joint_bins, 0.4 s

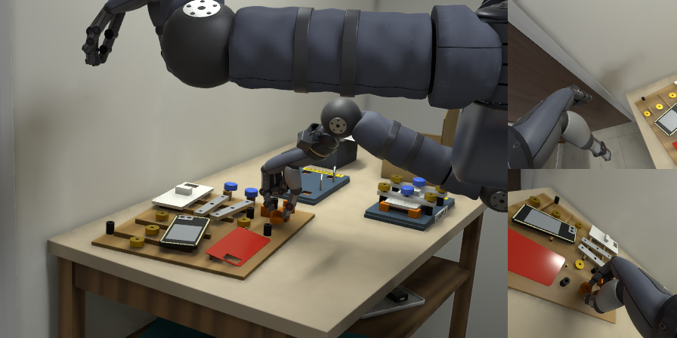R joints -6 22 3 117 11 -76 20, 459 -326 42, 0 0 -100, 97 -22 0, 7, tips 15 31 124, 16 61 125, 6 44 66, -10 41 58, -21 40 53. L joints 86 13 -67 86 49 -97 62, 611 -3 357, 0 0 -100, -100 0 0, 96, tips 15 12 123, 21 -106 124, 4 -106 125, -13 -107 122, -28 -104 102. Torso joints 752. Base. Camera 72 1142 578, 28 -92 -29, -95 -30 6

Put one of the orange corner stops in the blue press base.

137 154 160 118 178 116 108 0 128 128 128 128 128 128 128 128 126 128 129 127 127 129 126 128 128 128 128 128 128 128 255 128 128 128 128 128 128 128 128 128 128 128 128 128 128 128 128 128 128 128
